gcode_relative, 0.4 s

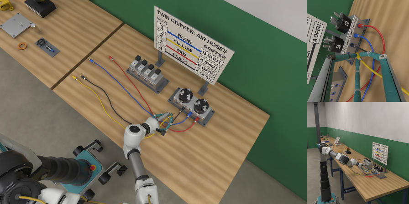R 644 -308 952, 81 -14 -57, -56 10 -82, 10, tips 0 -9 198, 11 5 199, -11 5 199. Camera 319 -464 1998, 29 25 -92, 67 -74 1

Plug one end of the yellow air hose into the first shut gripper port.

G91 G1 X29.6 Y13.2 Z-16.8 A-0.1 B0.0 C7.9 S0.0
